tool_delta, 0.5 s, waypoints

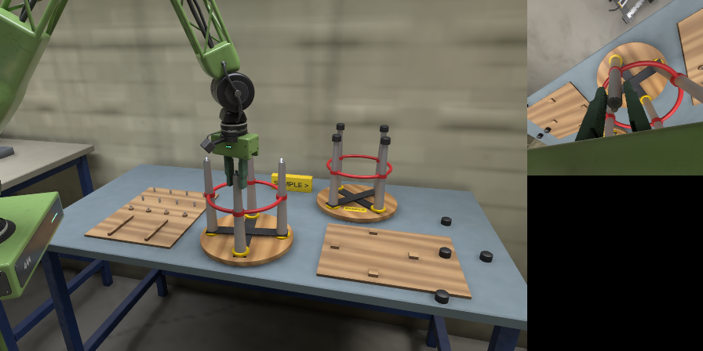R -75 370 848, 0 100 -1, -85 0 52, 28. Base. Camera 584, -1 37 93, 100 2 0

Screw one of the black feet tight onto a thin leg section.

R483472435500500489516
